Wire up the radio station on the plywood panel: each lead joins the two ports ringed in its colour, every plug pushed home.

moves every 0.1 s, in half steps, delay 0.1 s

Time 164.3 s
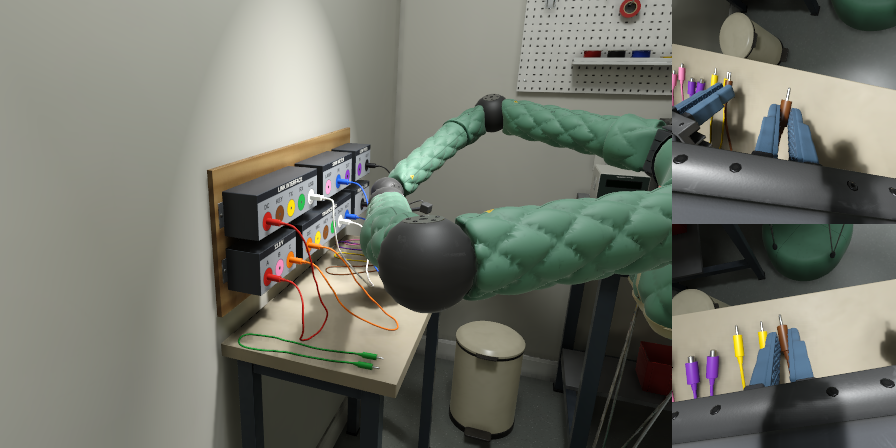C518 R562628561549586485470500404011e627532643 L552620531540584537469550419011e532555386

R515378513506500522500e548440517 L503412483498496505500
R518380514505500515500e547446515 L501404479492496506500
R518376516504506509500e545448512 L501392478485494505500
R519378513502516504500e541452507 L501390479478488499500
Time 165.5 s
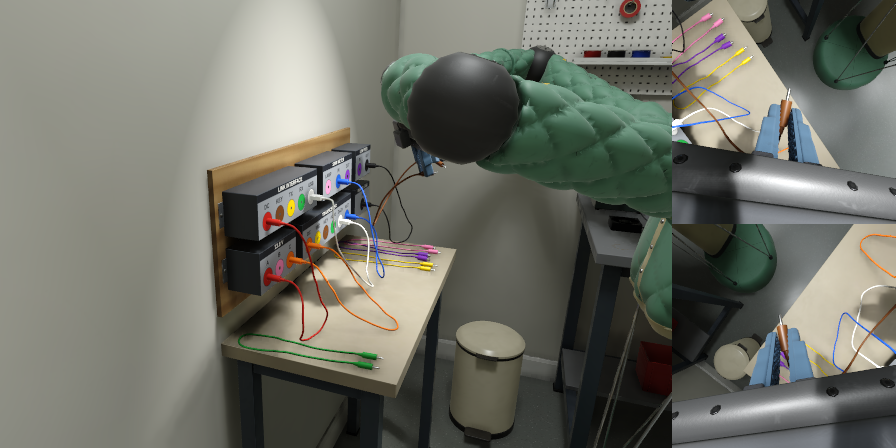C518 R567557559515593466409500459011e660496650 L552557523533591524545507411011e537510384

R480496443496576500500e499476489 L489494463494426492500
R480496439494576501500e497468484 L486496456499426494500
R480496439494578501500e495456476 L483496450503424496500
R481496445495578503500e495444467 L482498449504426498500
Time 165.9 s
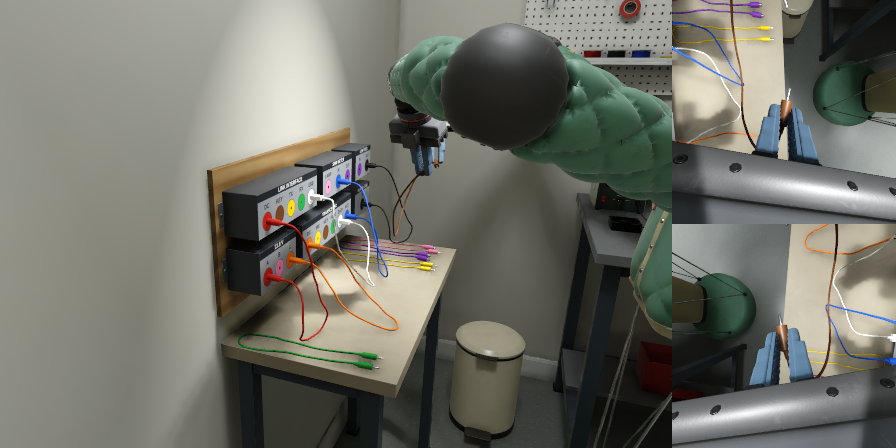C518 R562556547495591460401501515011e663489648 L550556515522591536585500448011e544504371

R481498451495578504500e496430458 L481498449502426499500
R481496460494578505500e493416443 L478498448500424500500
R478496466494576505500e490402427 L470498446498426501500
R472498473494574507500e484390404 L461496441498428501500
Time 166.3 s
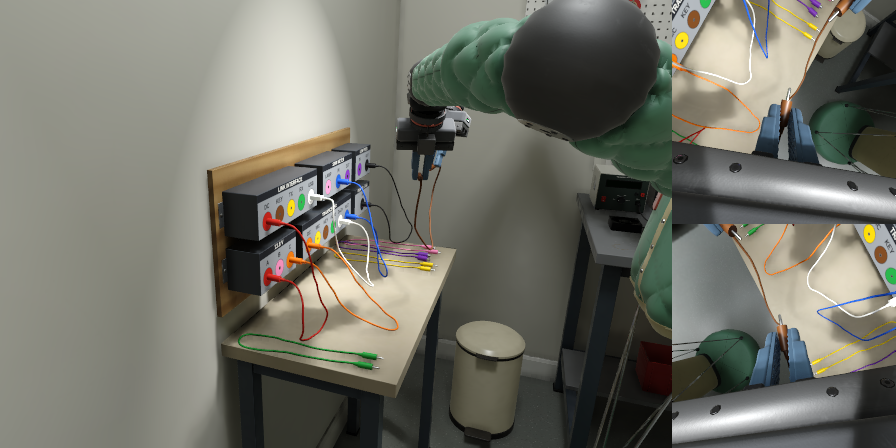C518 R558556538470589466425500566011e665473639 L545556504500590544600500501011e553500356

R467498478495570509500e478384382 L451496437496432500500
R465498481495566509500e473382362 L445498435496436500500
R463500487497562508500e463402360 L442498439496440497500
R460506490499558507500e451438382 L440498442496444497500
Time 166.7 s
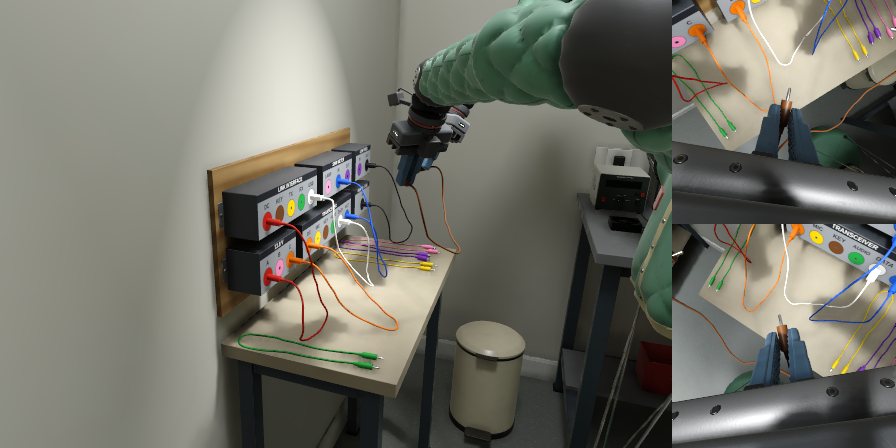C518 R550556533452586482466500594011e663448615 L534556490480591537588500548011e561496346

R457512494498556510500e437472413 L437500446495444498500
R451522499500560509500e413514457 L429502452496442500500
R443534505500568509500e383554491 L414504459497436499500
R436550510500560509500e372584514 L410508474497442499500
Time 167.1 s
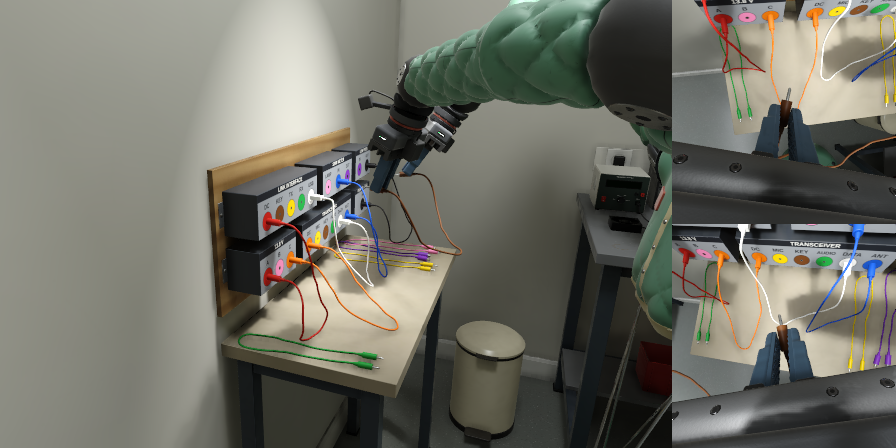C518 R540560531444583506510500600011e653440596 L519557478469592524559499581011e564495343

R438564518500538504500e389580508 L419510501497462499500
R442574523501522502500 L430512520498480501500
R443582525501510502500 L437514525
R442592523e415572493 L441518525501498502500
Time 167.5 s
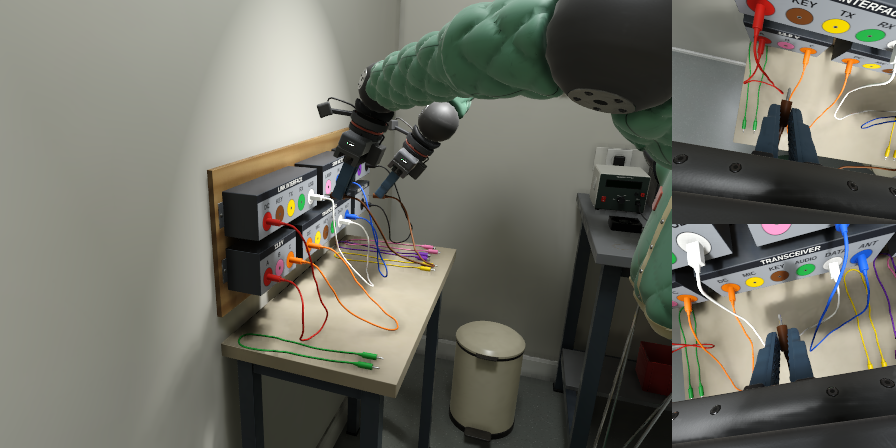C518 R525575535445581521536500593011e631454596 L501560478465593514537500593011e560493350

R439596526e418576494 L446526526
R442590527e425584504 L453534522
R453572522e440596533 L466542518
R470548516e459598548 L479542512
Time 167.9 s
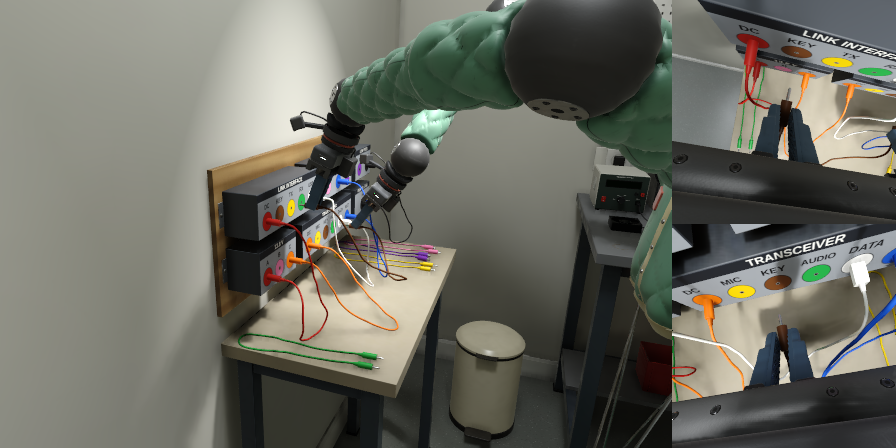C518 R512596540446581521536500593011e615469596 L489567482465593514536500593011e554495358

R487520510e476566533 L494526507
R499502503e485532511
L505494497
hold
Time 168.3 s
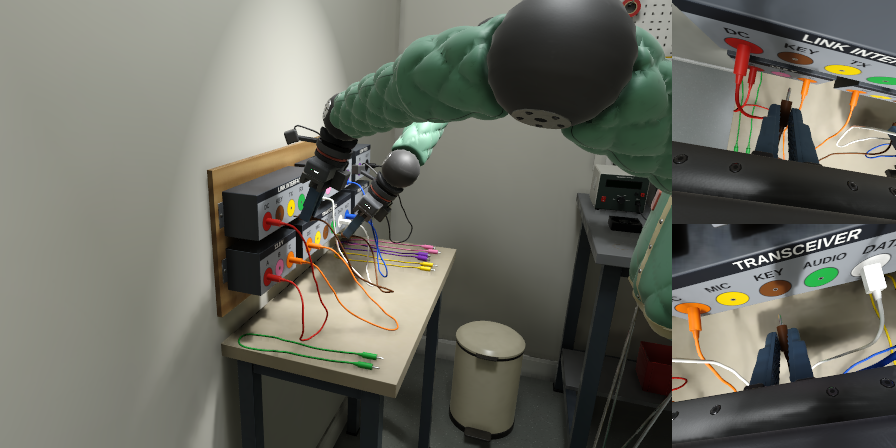C518 R509600541445581521536500593011e611480603 L487572484465592514537500593011e552497360

hold
hold
R502500504 L503498505
R502498504 L503496505
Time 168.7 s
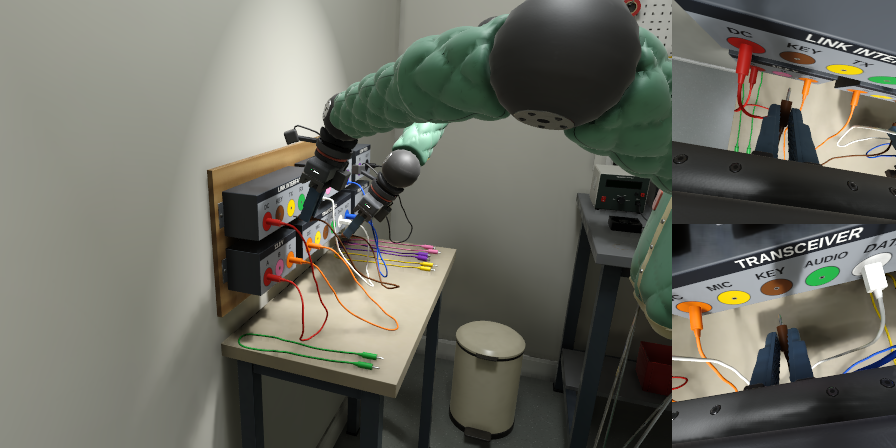C518 R509601541445581521536500593011e611481603 L486573484465592514537500593011e552497360

R504498503
hold
hold
hold
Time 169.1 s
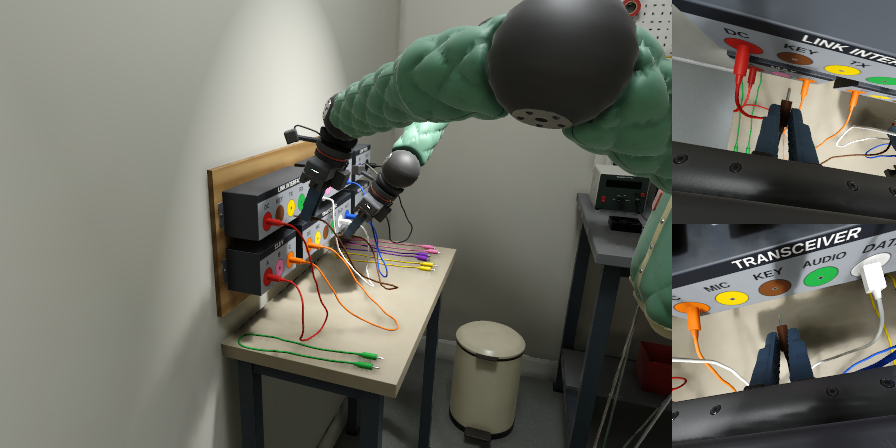C518 R509601541445581521536500593011e611481603 L486573484465592514537500593011e552497360

hold
R490496507e489534514
R479494512e487554528
R476496514e484556527
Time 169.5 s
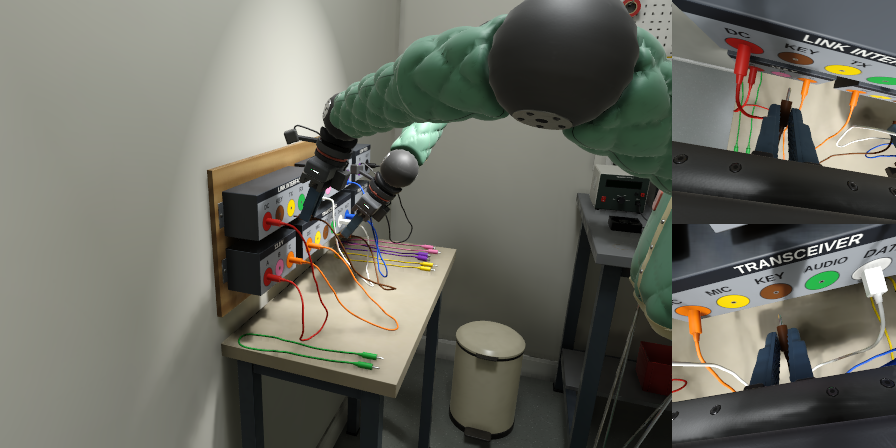C518 R507601542445581521536500593011e611483605 L486573484465592514537500593011e552497360

R477496513e484548518
R482498509e484544514
R486496507e485542511
R488496508
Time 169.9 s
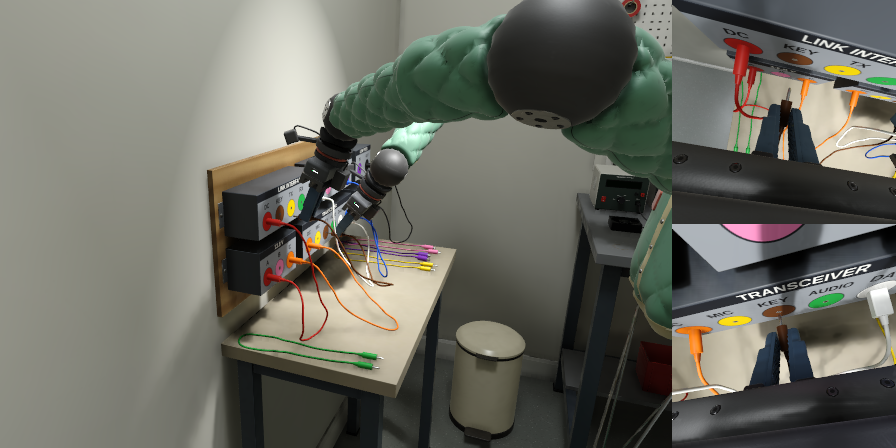C518 R502601544445581521536500593011e610491610 L486573484465592514537500593011e552497360

R490496507
R488498508
R488498508
R488498508
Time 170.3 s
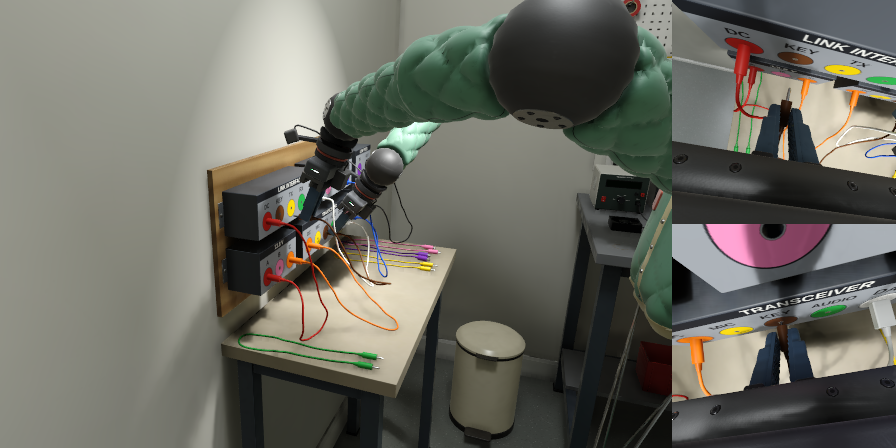C518 R499601545445581521536500593011e609494611 L487572484465592514537500593011e552497360

R484498508
hold
R490498507
hold
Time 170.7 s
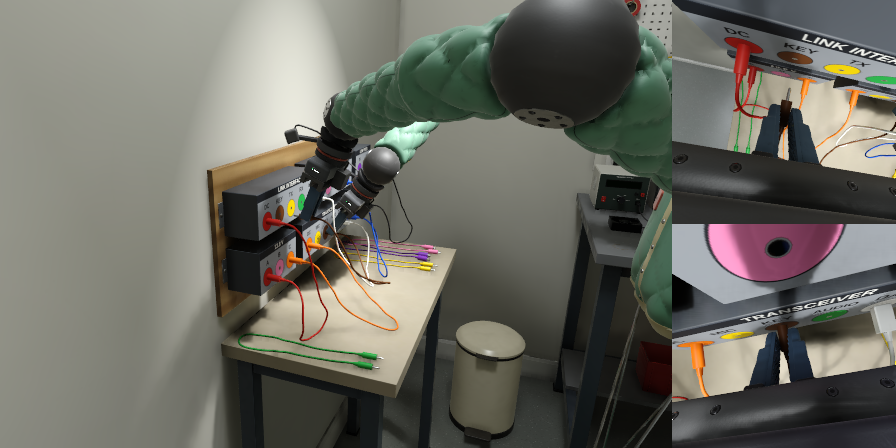C518 R498600546447582521536500593011e609494611 L487572484465592514537500593011e552497361

hold
R497498504
R501498502502500504511
R503498501
hold
R504496500499500503500
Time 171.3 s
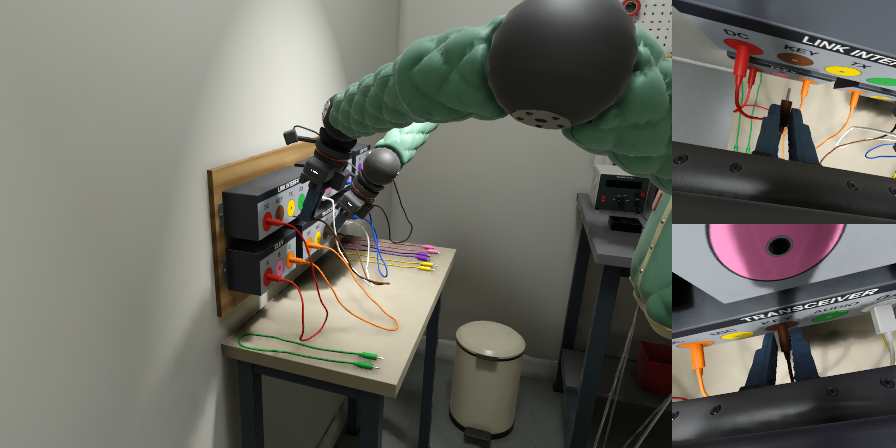C518 R498601546446581521536500593022e609494611 L486573484465593514537500593011e552497361

R505494502 L503494501
L492496506
L480498509
L475498512
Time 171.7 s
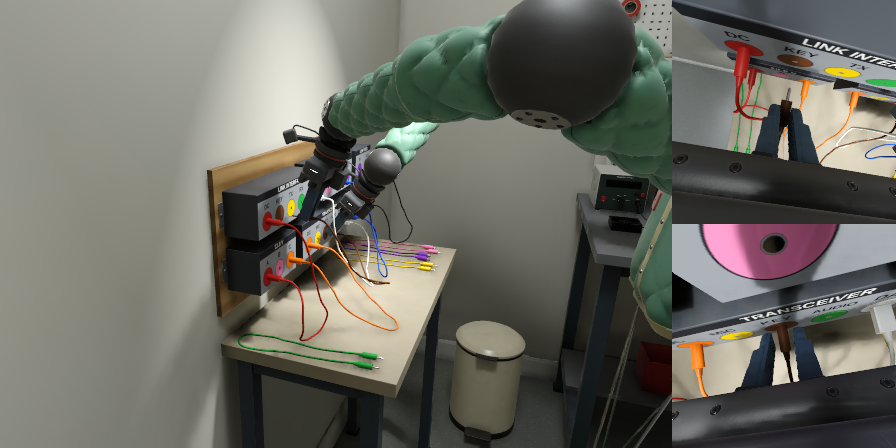C518 R498600546445581521536500593022e609494612 L485572484465592514537500593011e552497361

L476498511e484502532
L480496509500498500500
L488494508
L490494507
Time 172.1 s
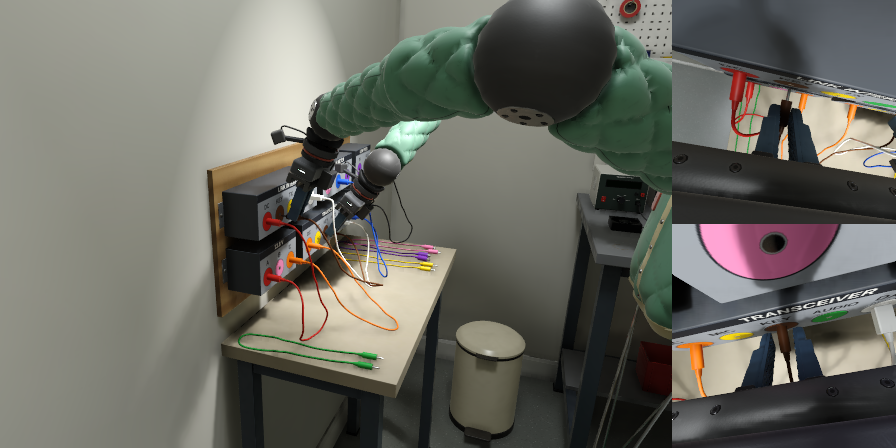C518 R498601546445581521536500593022e609494612 L480573486465593514536500593011e550497365

L487496506
L487498506
L486498507
L486498507
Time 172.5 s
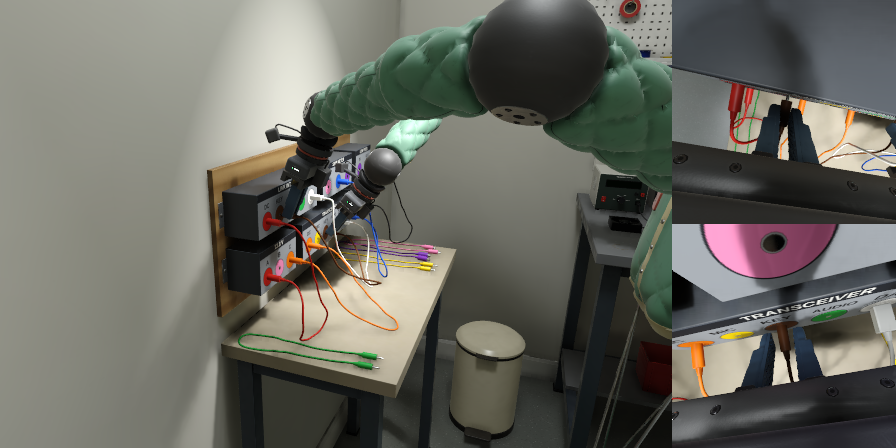C518 R498600546445581521536500593022e609494612 L477573487465593514536500593011e549497366

L484498508
hold
hold
hold
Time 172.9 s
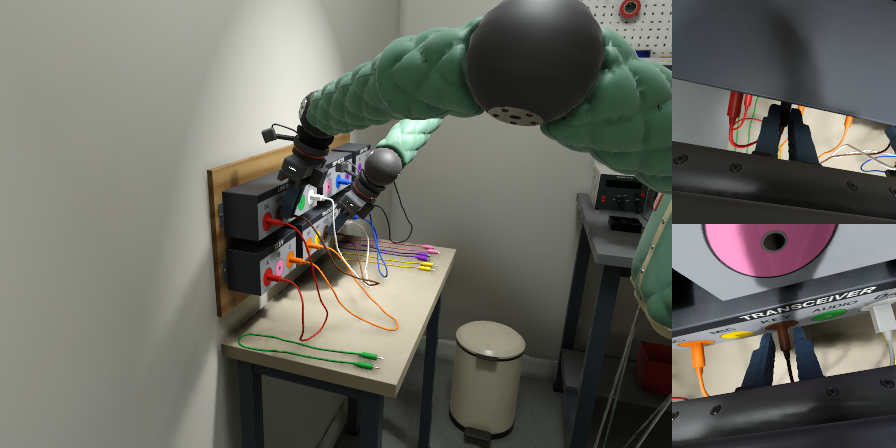C518 R499600546445581521536500593022e609494611 L476572488466593513536500593011e548497368

L495498503
L500498500500500504511
L503498501
L503498501
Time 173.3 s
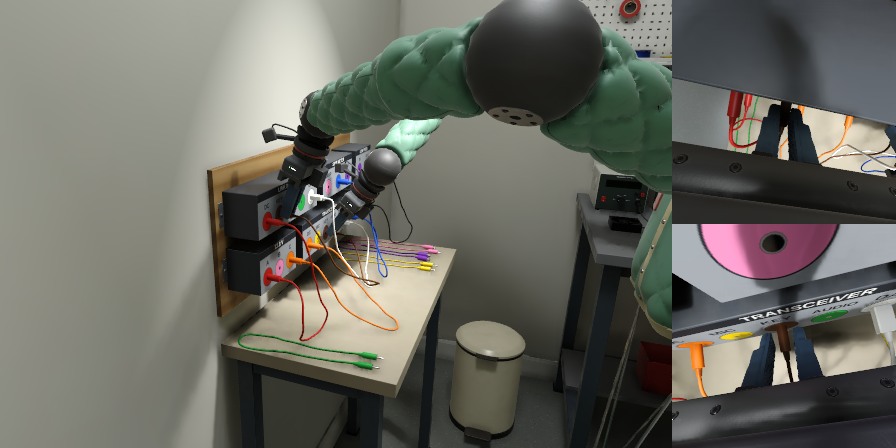C518 R498601546445581521536500593022e609495611 L476572488466593513536500593014e548497368

hold
R508490498 L508488498
R521472492e499490494 L516468497
R534450488e512474497 L525446493500502500500
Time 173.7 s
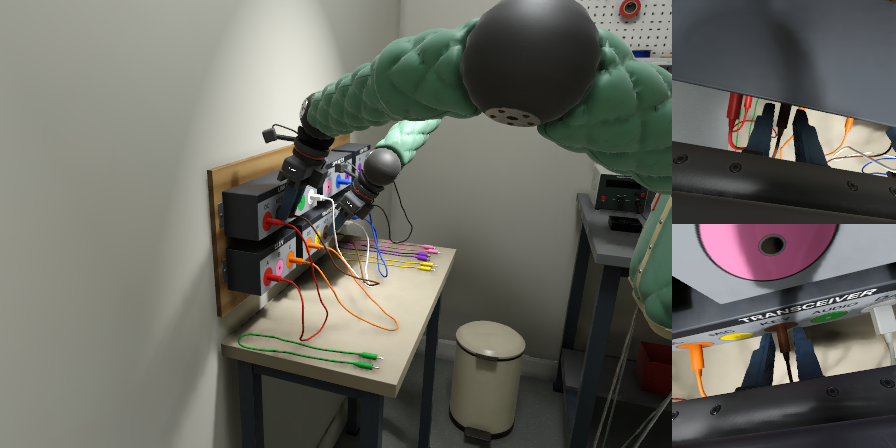C518 R498601546445581521536500593022e609494612 L476573488465593513536500593022e549497367

R551426481e524462500 L540436486500514500500
R562410477e534454502 L552442480500530500500
R565398474e538450502 L570458474500544500500
R564398476500498500500e542452505 L584476467499554498500
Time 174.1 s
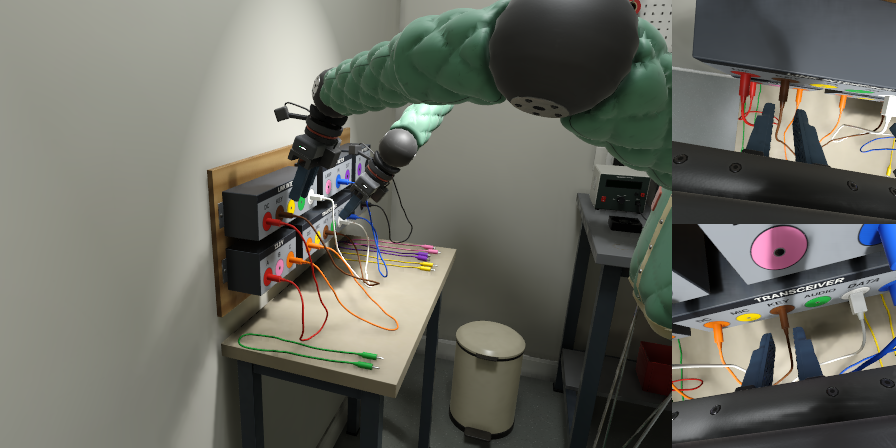C518 R508586542445581521536501593022e617483612 L484561485466592517546500589022e554495360

R568410475500488500500e549460515 L598484465499562498500
R576420478499476498500e560470529 L612488465499568498500
R592436490499458494500e578490558 L623490480500572500500
R607450503498444492500e597510585 L629492501499572498500
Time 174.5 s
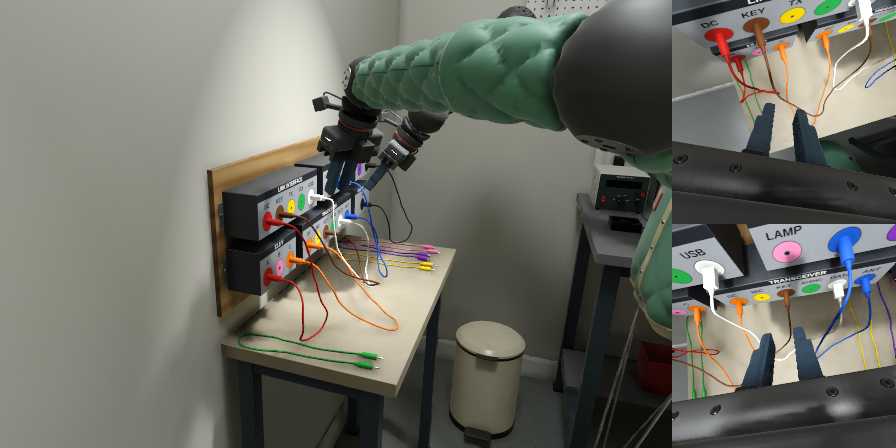C518 R523567536443581516528500596022e630472617 L504557477477593530580500560022e561501343

R619464519498436492500e610528597 L626494524499568498500
R617470529499436489500 L619496541499562498500
R619478537502434486500 L615498552499560498500e477494535
R617486542503434488500 L610498561497560499500e466486554
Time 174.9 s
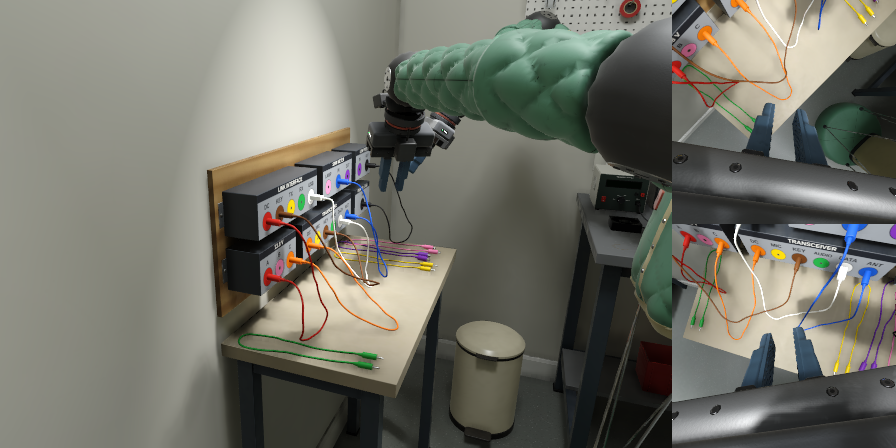C518 R547558540447584491484500599022e655476637 L531556481494593537599501514022e563505338

R613492548505432487500 L606500570497560499500e456482571
R609498557507430488500 L598502578499558498500e450482587
R600508563507430488500 L593512585499558498500e444486602
R593518571508430489500 L587524592499558498500e438492622
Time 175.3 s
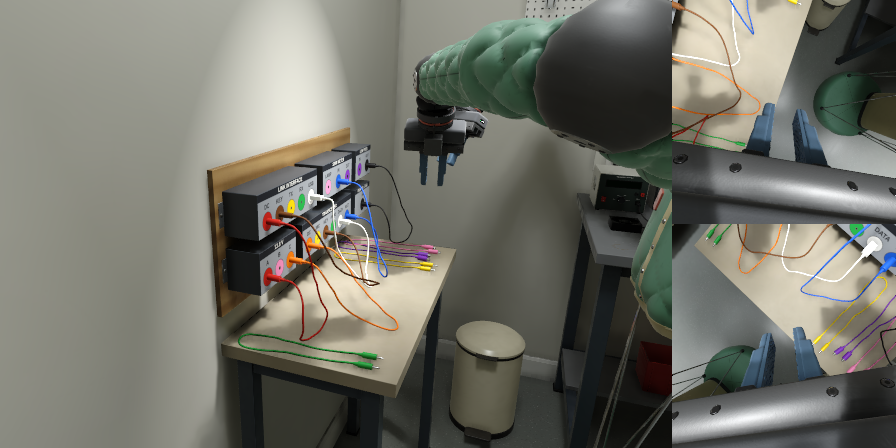C518 R571556550464589473439499579022e679491654 L552556496510593535596501470022e556501351

R577530574507432492500 L573532594500554500500e439504628
R563538578508432494505 L561542593500554500505e441514634
R552546582508432494500 L553552594500554500500e443524642
R540548581509434496509 L543556592500550500509e451530640
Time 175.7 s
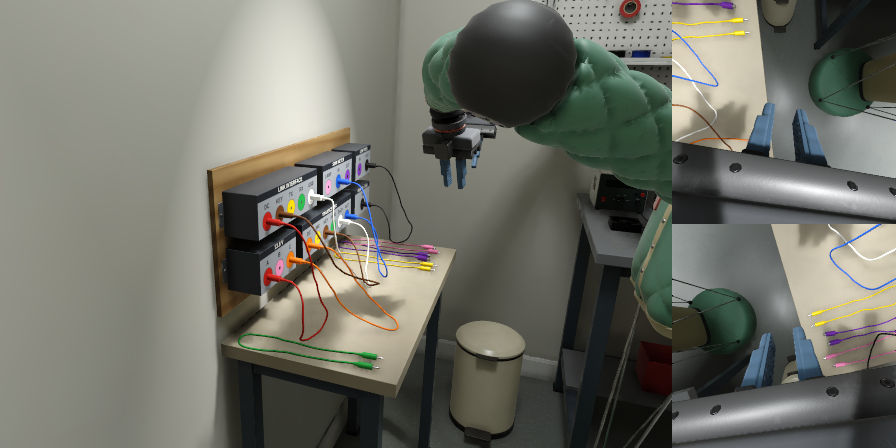C518 R588562567485593465408499538025e695508663 L568564517523594526574500433025e543499377

R535552579510434498500 L538564590499550503500e457538644
R531556576508436498508 L536568587500548504508e465544642
R528562573509434500500 L535572583498550505500e472548643
R526566570510434502509 L531578580499550507509e482548641
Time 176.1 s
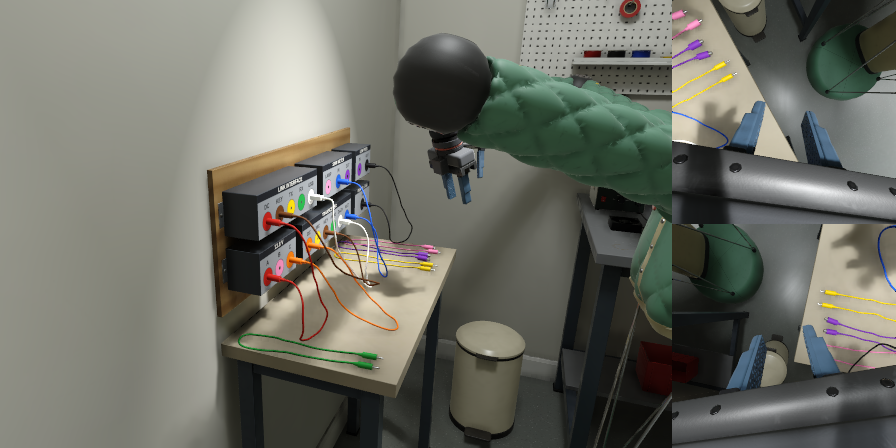C518 R595574584503595468400500491042e702518666 L576578537530594515545500411042e534506407

R524570564508434503500 L529584575500550509500
R520574561509430505508 L524590570501552511508
R514580553509428505500 L516596559501554511500e500564617
R507584539506426504500 L508600545502554508500e504566602
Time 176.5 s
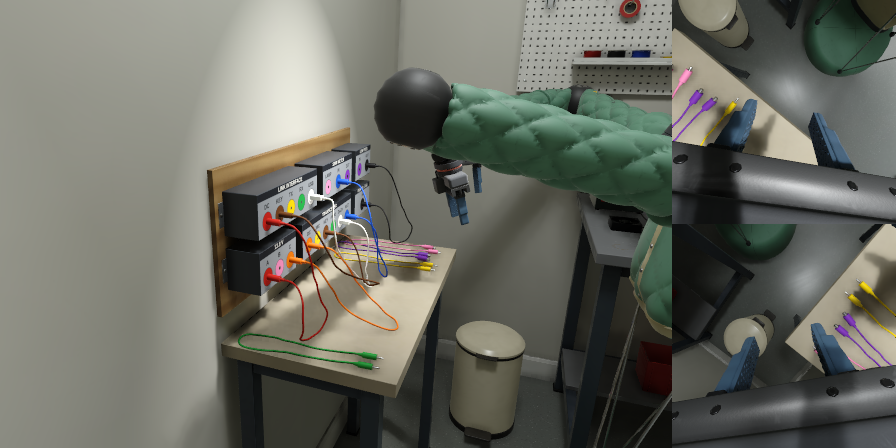C518 R600590599514596478417500444059e704526667 L582596554527596502507500400059e531516435

R498586523504426503500 L492600530503556505500e503572576
R487580510500434500500e442512499 L471592518500550500500e501576553
R478564506497458493500e429506496 L443574520498532492500e499578536
R473542508495486485500 L421550529495512485500e499574525
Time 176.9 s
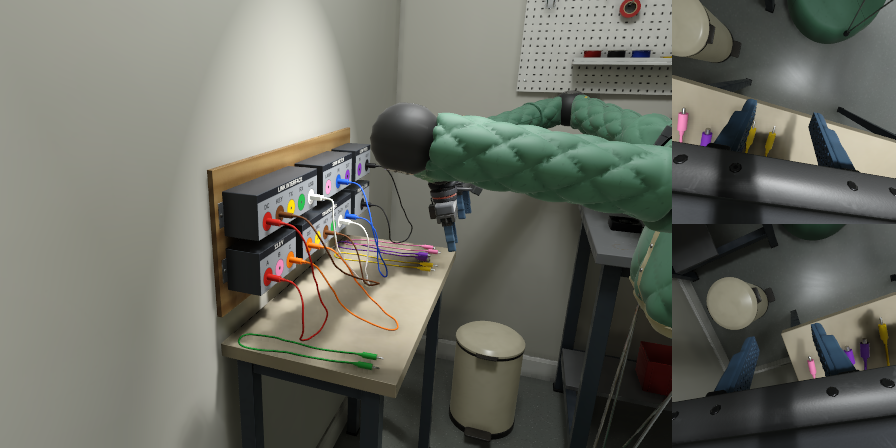C518 R599609606522597490458500409059e697530668 L580618562523597492467500405059e531529450

R479526508494498483500 L425528529494502483500e501564526
R485510505493500486500 L444510522493498486500e504546527
R494500501497500493500 L472500511497498493500e504522518
Le502516510
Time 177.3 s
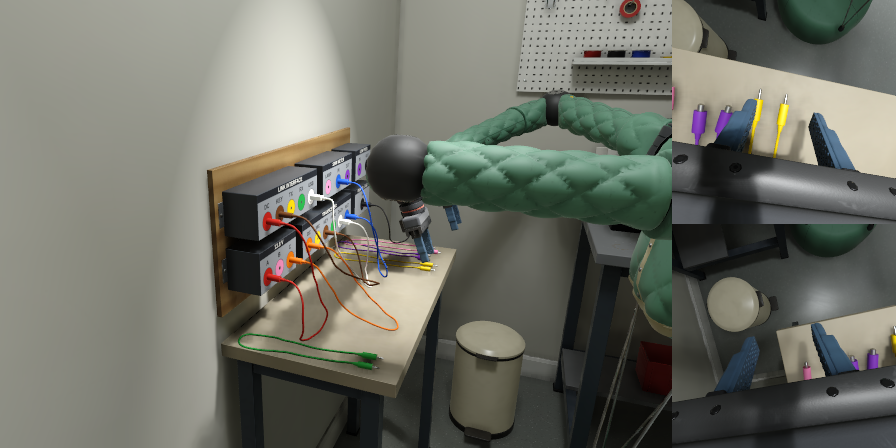C518 R594616608534593487464500407059e686529667 L565626568534593486462500407059e531541454

hold
hold
hold
R499498498
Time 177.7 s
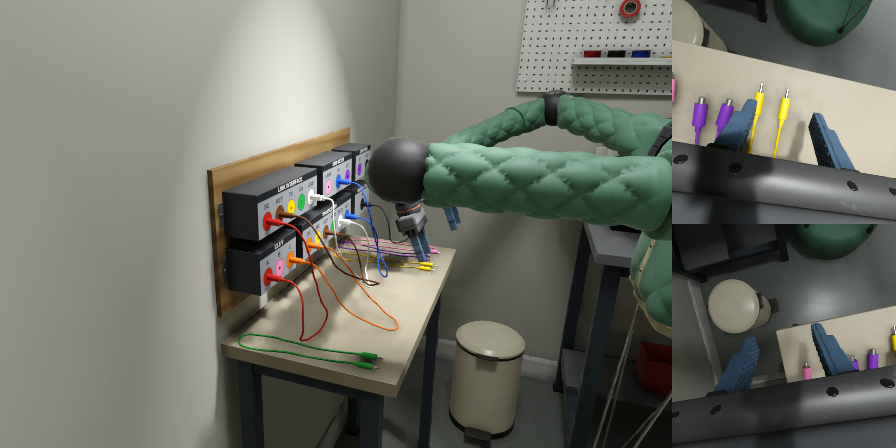C518 R594616608534593487464500407059e685529666 L564626568535593486463500407059e531541454

R498496496 L500496496
R499496494 L501496493
hold
hold
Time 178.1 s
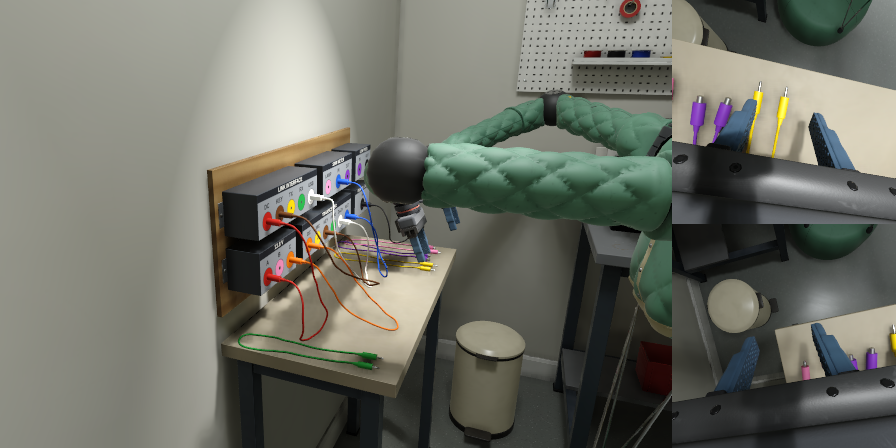C518 R593616607534593487464500407059e685529666 L564626568535593486463500407059e531541454

hold
L501498497500500500463
hold
L501496497
hold
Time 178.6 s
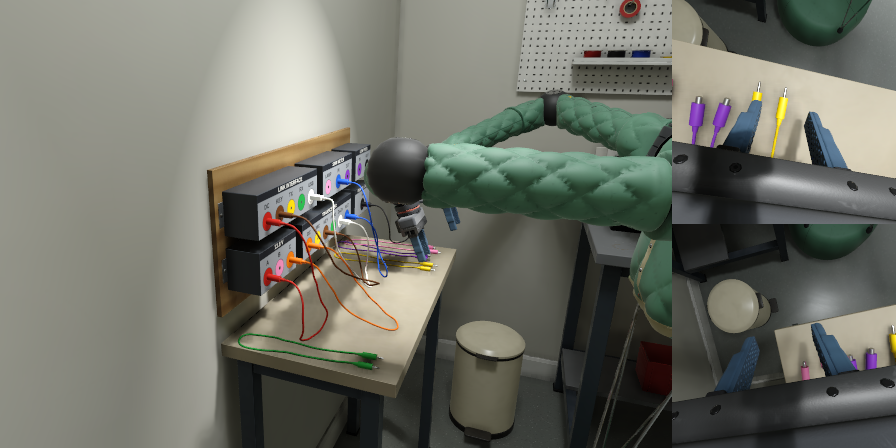C518 R593616607534593487464500407059e685529666 L564626568535593486463500407038e531541454

hold
hold
L502502499
L502512499
L501522497
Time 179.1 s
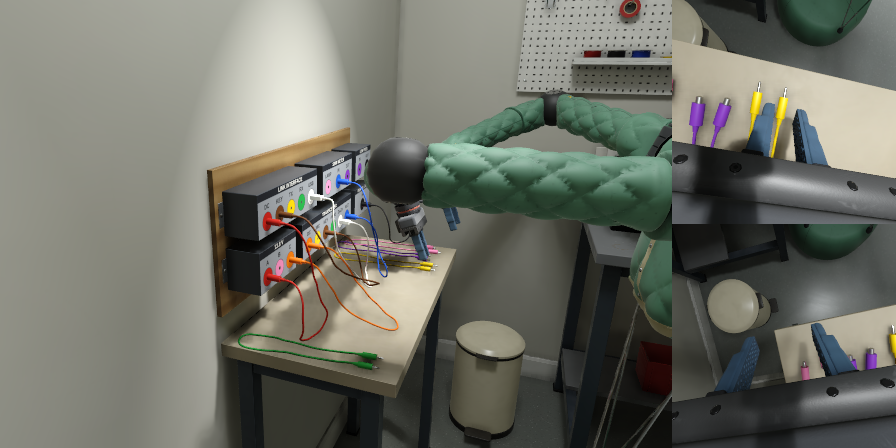C518 R593616607534593487464500407059e685529666 L564626568535593486463500407022e531541454

L501526497
L503524496
L505524496
L503518496e504516514
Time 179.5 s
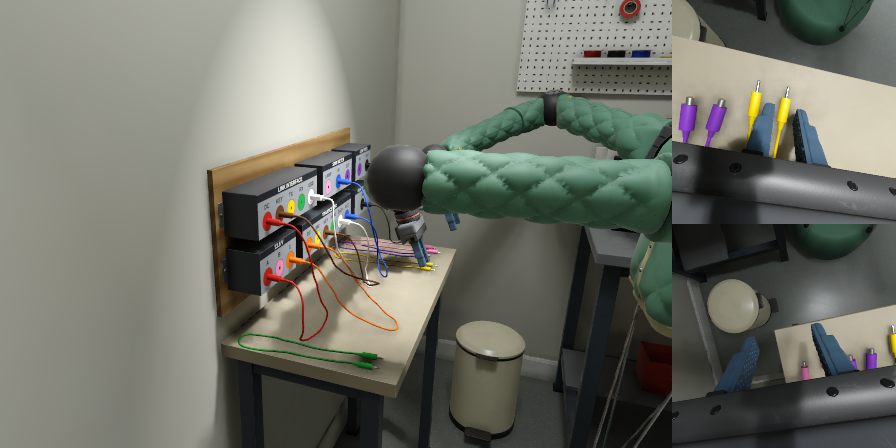C518 R593616607534593487464500407059e685529666 L564632568535593486463500407022e531545454

hold
L502498499
L501498497500500500478
hold
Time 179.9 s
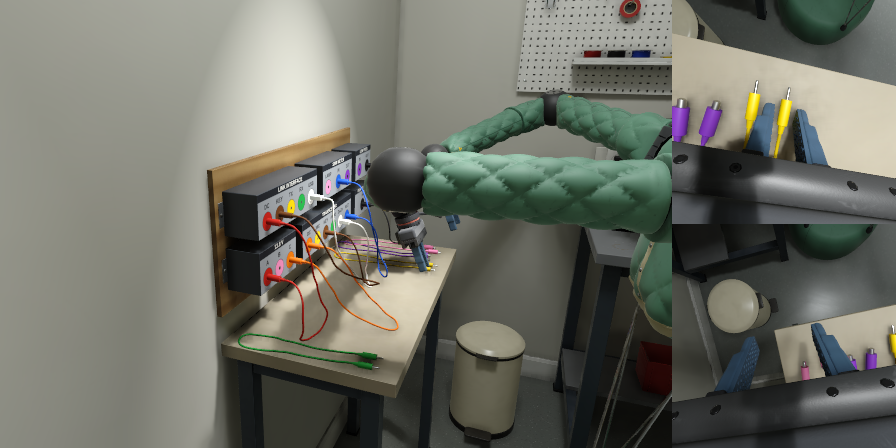C518 R593616607534593487464500407059e685529666 L564635568535593486463500407022e531546455

hold
hold
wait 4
L503496496
hold
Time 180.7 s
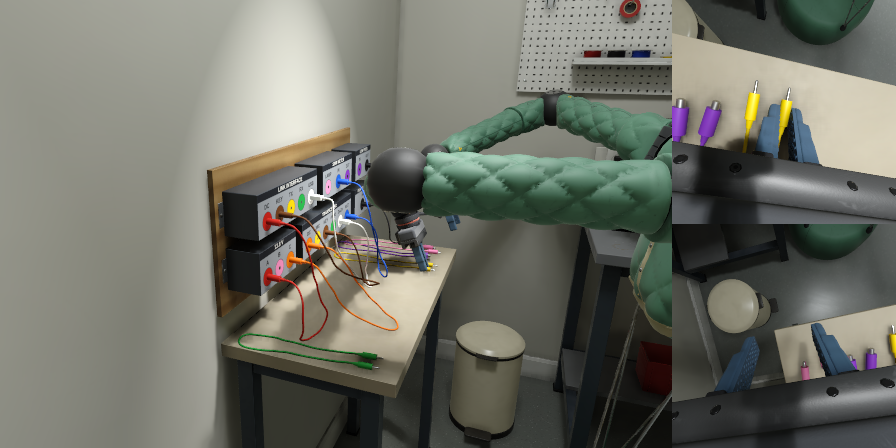C518 R593616607534593487464500407059e685529666 L564635568535593486463500407011e531546455

hold
R501506497498500496500 L500472496504500500500
R499518494496502491500 L497448488509500500500
R492524479496502486500 L487444464525498497500
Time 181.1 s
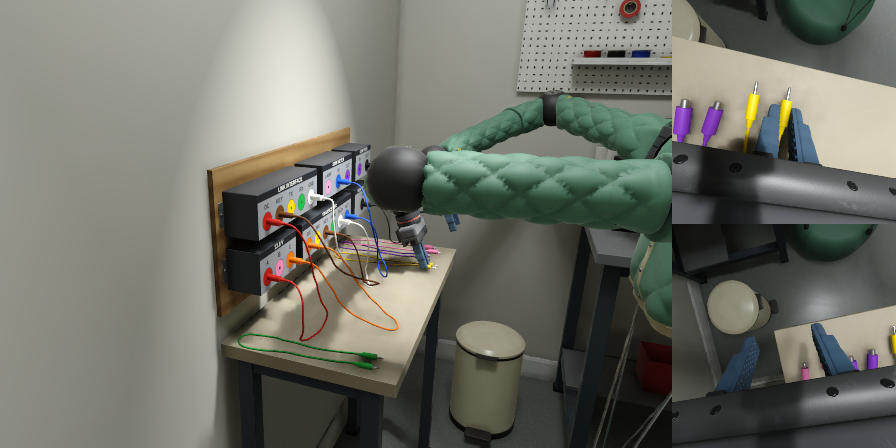C518 R593618607536592486464500407059e684529666 L564631567535593488463502407011e531545454

R482524462495500485500 L478456440542498491500
R464518442494500483500 L471470430550498488500e480540344
R449516429494502483500e386506470 L474480430548496489500
R440510429494502487500e386508465 L482488449540496490500
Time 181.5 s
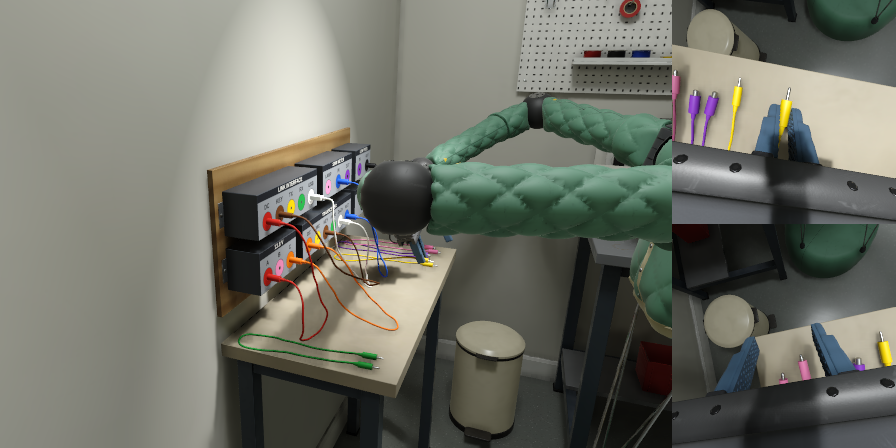C518 R589622600545587482463500407059e671531663 L560624557539591512465527410011e527546427

R440508433496502491500e394512463 L489490468530498493500
R437506432497500493500e395514459 L495494485521498497500
R440504433497500493500e403514457 L499496494511498499500
R449500442e417512460 L501496497
